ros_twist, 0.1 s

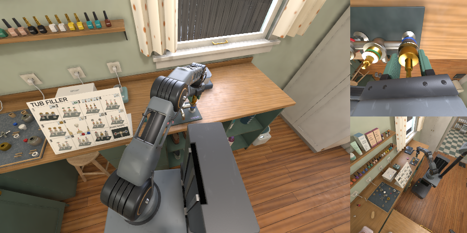R -234 -519 133, 0 0 -100, -94 -35 0, 43. Base. Head -95 52. Camera -66 91 739, -5 -61 -79, -100 9 0

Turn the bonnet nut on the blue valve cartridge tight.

twist: {linear: {x: 0.000, y: 0.000, z: 0.000}, angular: {x: 0.00, y: 0.00, z: -2.26}}
gripper: {position: 0.032}
cmd_vel: {linear: {x: 0.000, y: 0.000}, angular: {z: 0.00}}
head: {pan: 0.00, tilt: 0.00}
